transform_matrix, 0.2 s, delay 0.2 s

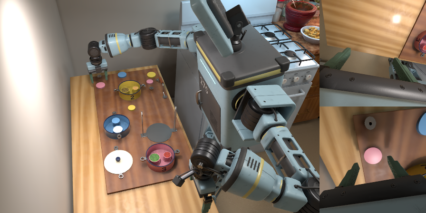R 555 -523 67, 1 0 -100, -99 -15 -1, 74. L 277 420 266, -1 0 -100, 0 -100 0, 110. Base. Camera 513 839 1097, -17 -70 -69, -97 23 0
right matrix: 0.153 -0.988 0.011 0.555 -0.988 -0.153 0.002 -0.523 -0.001 -0.011 -1.000 0.067; gripper: 0.074
left matrix: 1.000 -0.004 -0.009 0.277 -0.004 -1.000 0.003 0.420 -0.009 -0.003 -1.000 0.266; gripper: 0.110
base: 0.000 0.000 0.000

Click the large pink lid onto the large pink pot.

right matrix: 0.154 -0.988 0.013 0.558 -0.988 -0.154 -0.004 -0.531 0.006 -0.012 -1.000 0.066
